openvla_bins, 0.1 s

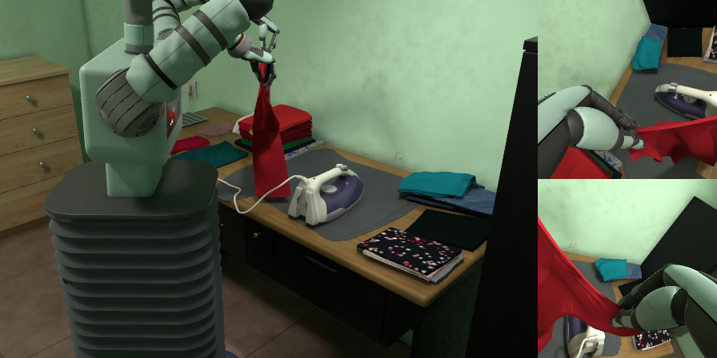R -14 -255 1426, 6 76 65, 99 -11 4, 0, tips 13 36 105, 19 45 106, 3 42 105. L -10 -367 1575, -15 97 20, -94 -8 -34, 0, tips 13 -34 106, 19 -44 106, 4 -36 104. Camera 788, -1 -91 -42

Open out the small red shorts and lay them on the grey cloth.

131 131 133 129 125 126 0 128 128 128 128 128 128 128 128 128 129 130 132 128 128 126 0 128 128 128 128 128 128 128 128 128
